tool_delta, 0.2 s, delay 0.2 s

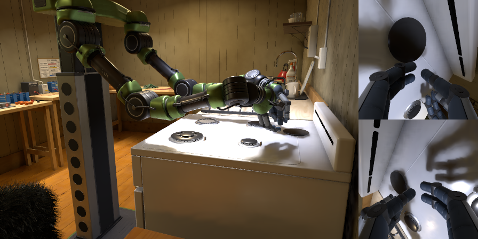R 338 228 878, 54 79 30, -70 62 -36, 8, tips 0 -13 145, 12 12 147, -12 12 146. L 400 228 975, 22 78 -58, 28 -62 -73, 8, tips 0 13 145, 12 -12 146, -12 -12 147. Base. Camera 1205, -1 22 97, 100 3 0

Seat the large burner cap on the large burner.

R515438560500513515501t500500500i500500500m500500500 L591478493501507491500t500499500i500500500m500500500 B500500500
